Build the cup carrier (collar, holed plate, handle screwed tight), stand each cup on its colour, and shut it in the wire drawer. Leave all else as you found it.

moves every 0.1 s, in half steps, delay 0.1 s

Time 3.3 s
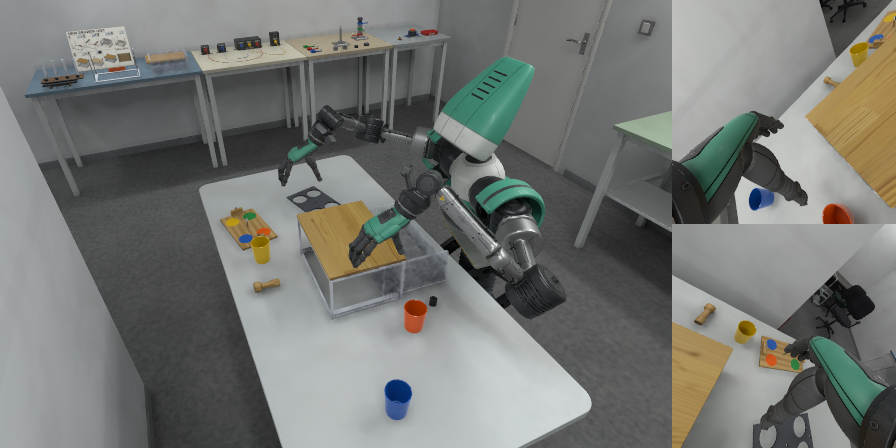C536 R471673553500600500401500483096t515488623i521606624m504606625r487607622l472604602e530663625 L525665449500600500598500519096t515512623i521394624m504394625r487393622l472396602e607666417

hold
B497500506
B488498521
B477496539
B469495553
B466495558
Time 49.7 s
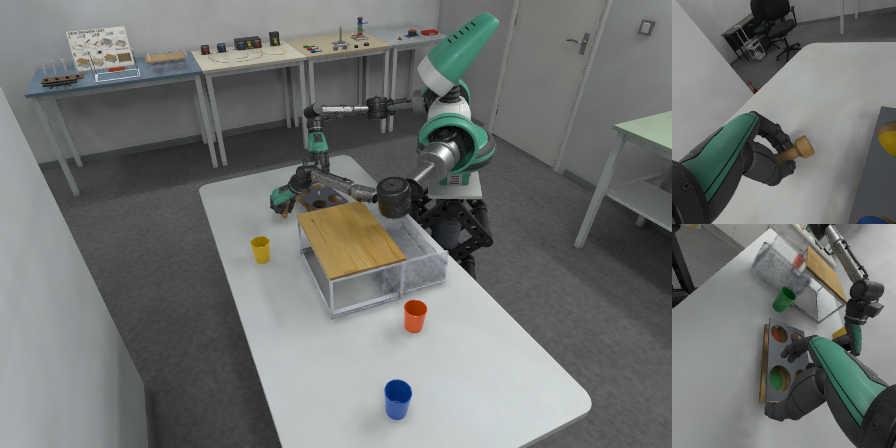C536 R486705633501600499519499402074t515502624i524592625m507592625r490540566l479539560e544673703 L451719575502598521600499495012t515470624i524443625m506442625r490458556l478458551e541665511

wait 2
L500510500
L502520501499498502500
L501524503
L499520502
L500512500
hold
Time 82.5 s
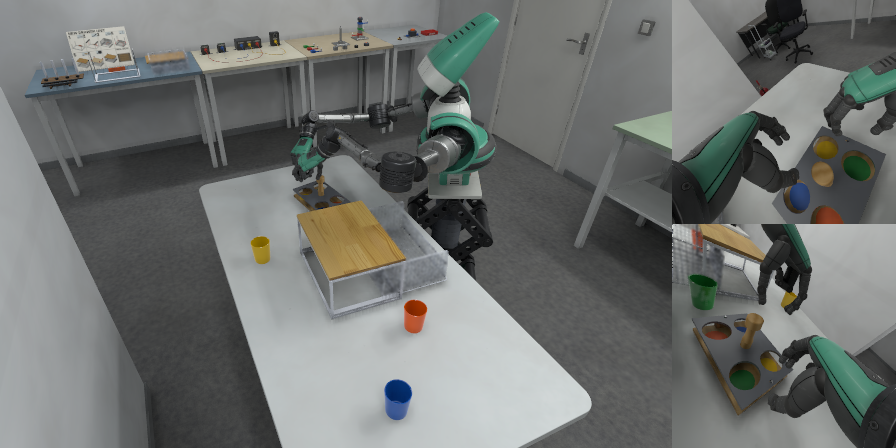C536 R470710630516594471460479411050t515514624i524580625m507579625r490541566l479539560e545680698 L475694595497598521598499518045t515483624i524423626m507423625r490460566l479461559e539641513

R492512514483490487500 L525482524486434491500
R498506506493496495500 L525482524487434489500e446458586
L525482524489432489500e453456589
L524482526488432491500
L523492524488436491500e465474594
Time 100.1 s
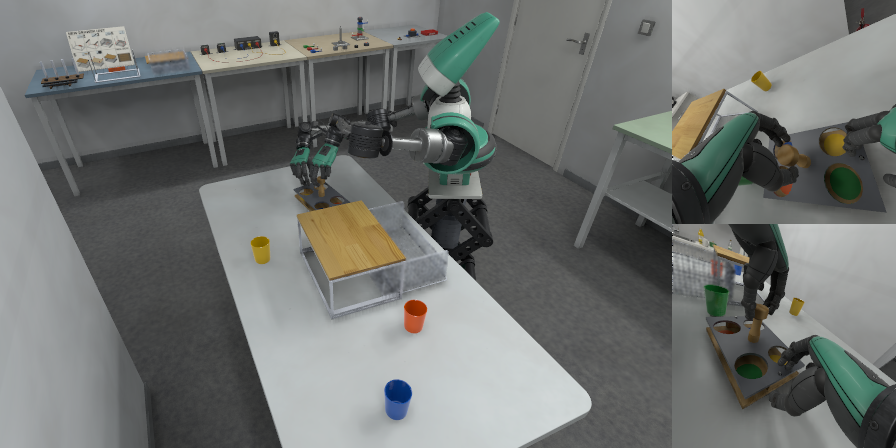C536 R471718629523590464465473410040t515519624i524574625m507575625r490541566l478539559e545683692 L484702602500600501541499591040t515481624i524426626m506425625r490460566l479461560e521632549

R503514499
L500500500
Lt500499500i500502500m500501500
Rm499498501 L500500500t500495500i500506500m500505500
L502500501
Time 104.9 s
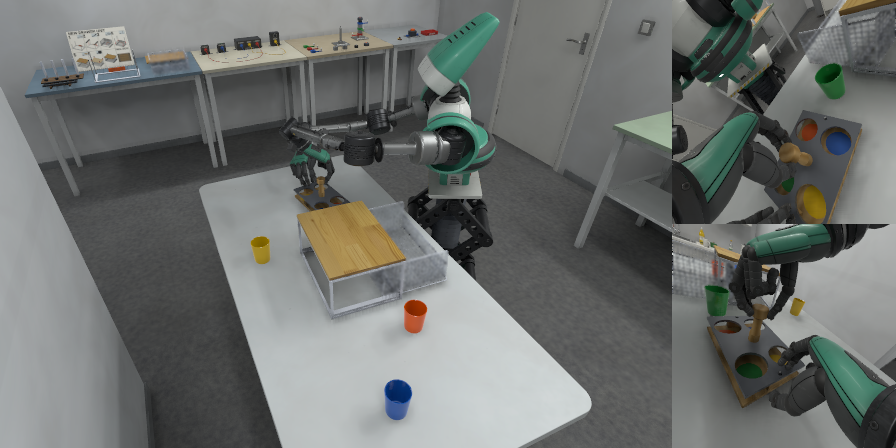C536 R471718629523590464465473410040t515519624i524574625m506575625r490541566l478539559e545683692 L484702603500600501400500493025t514474624i524433626m507437625r490457556l478458551e518646550

L494498498500394500500t501501500i500498500m500498500
L497500497500390500500t501502500i500498500m499498500e533498406
L497500497501388498500t501504500i500496500m500496500
R501512503m499497501 L497500497501388498500t501506500i500495500m500492500r500500503l501502502e551490406
L499500497502388501500t500504500r500501504l500501503
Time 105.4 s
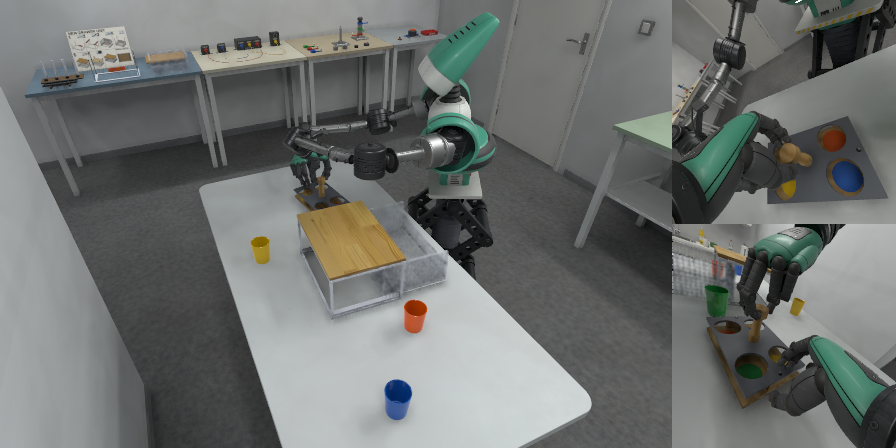C536 R471718629523590464465473410040t515519624i524574625m506575625r490541566l478539559e545683692 L483702603500600499451500413034t515479624i524428626m507431625r490458557l478458551e527645527

L499500497502390501500m500495500r500501507l501502505
Rm499496500 L499502497502398501500l500501503e551480438
L501502498502404501500r500501504l501502503
L500500500502412501500r500500502l501501503
L500498500503418499500r500500502
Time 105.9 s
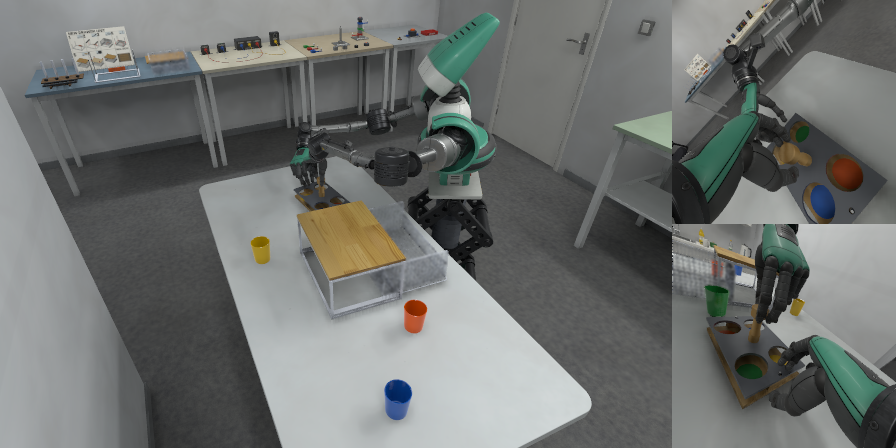C536 R471718629523590464465473410040t515519624i524574625m506575625r490541566l478539559e545684692 L483701602500600500545500411040t515481624i524426626m507426625r490460565l479461558e539640513

L501500498501420498500l500500502
L503502499499418497500r500500501e499496502
L500502500500414500500
L497502501500408500500
L497500501500400500500
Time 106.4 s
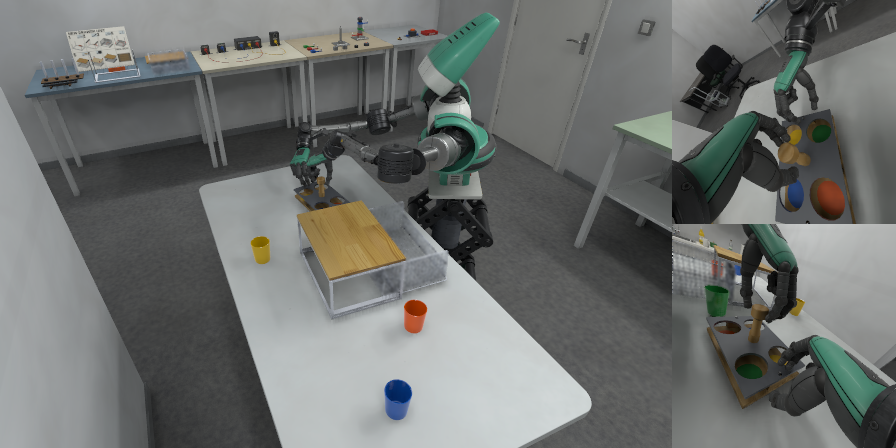C536 R471718629523590464465473410040t515519624i524574625m506574625r490541566l478539559e545684692 L484702602501600501592500461040t515481624i524426626m507426625r490460566l479461559e539637514

L500500500498392499500
L500500500498388499500e442478585
L499500502498388499500
L499500502498390499500e450488599
L501502503497390497500
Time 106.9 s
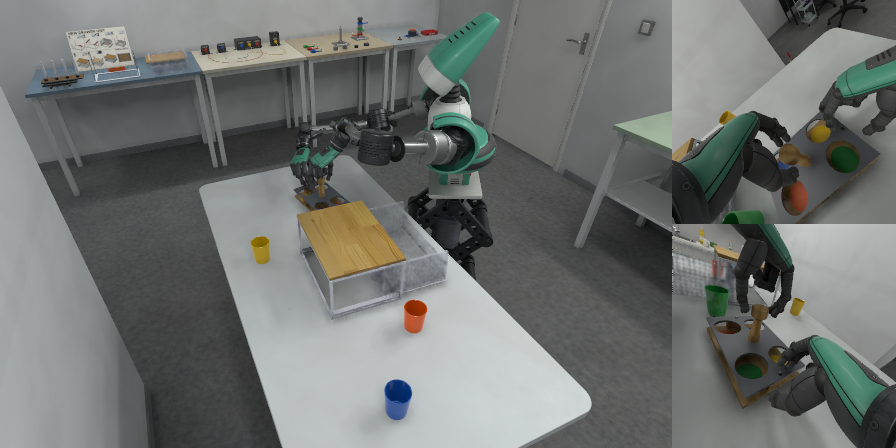C536 R471718629523590464465473410040t515519624i524574625m506575625r490541566l478539559e545683692 L484701602499600502577500564040t515481624i524426626m507426625r490460566l479461559e525633535

L501502503497388497500e467496594
R501514503 L501504503497406497500e482478583
R501514503 L499500502498448499500
hold
L500500500501498498500
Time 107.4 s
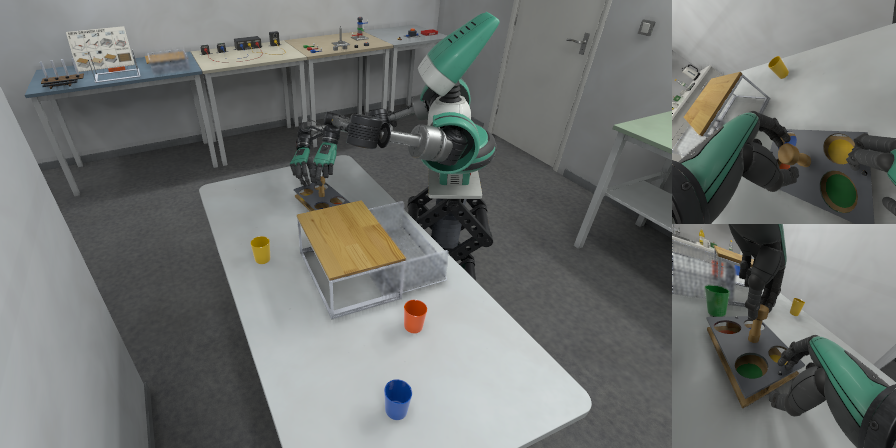C536 R471718629523590464465473410040t515519624i524574625m506575625r490541566l478539559e545683692 L485702602499600500534500594040t515481624i524426626m507426625r490460566l479461559e521631550

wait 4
L498502499
hold
hold
hold
Lt500495500i500506500m500504500
L498502499m500505500
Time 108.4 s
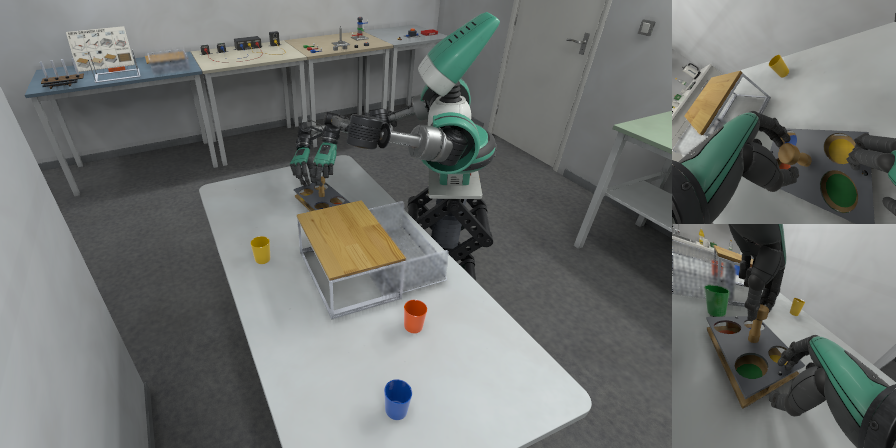C536 R471718629523590464465473410040t515519624i524574625m506575625r490541566l478539559e545683692 L485702602500600501534499594038t515480624i524427626m507427625r490460566l479461559e521631550

Lt500495500i500506500
L498500499500502500500t500496500i500506500m500505500
L498500499500504500500t500496500i500506500m500505500
Rm499495500 L498500499500508500500t500501500i500502499m500505500
L497500501500520500500m500505500
